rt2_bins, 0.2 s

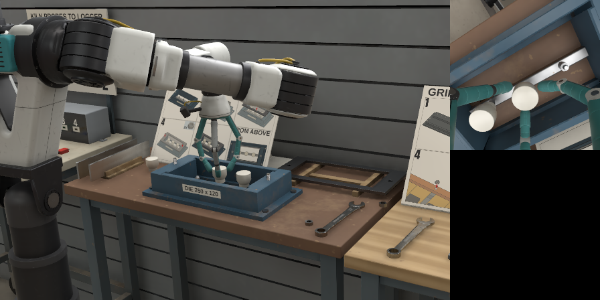R 479 -186 921, 0 -1 -100, 92 40 0, 42, tips 0 -27 199, 24 14 200, -24 14 199. Base. Camera -872 -963 1467, 83 47 -30, 47 -88 -6

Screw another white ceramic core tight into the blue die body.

0 128 128 128 128 128 209 194 128 128 128 128 128 128 128 128 128 128 128 128
